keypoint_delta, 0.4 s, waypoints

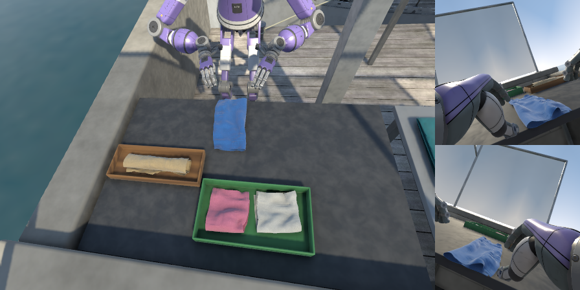R -95 773 823, 24 71 -66, -10 -66 -75, 41, tips 15 19 124, 21 75 125, 4 75 125, -13 76 122. L 92 775 801, -47 70 -55, 10 65 75, 49, tips 14 -15 125, 21 -79 126, 4 -79 126, -13 -79 122. Base. Camera 1647, -9 85 52, 99 11 0

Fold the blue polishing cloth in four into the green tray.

R507511519494497493495502501t500501500i500499500m500499500r500500500 L499512521504502496503493492t500500500i500500500m500501500r500500500
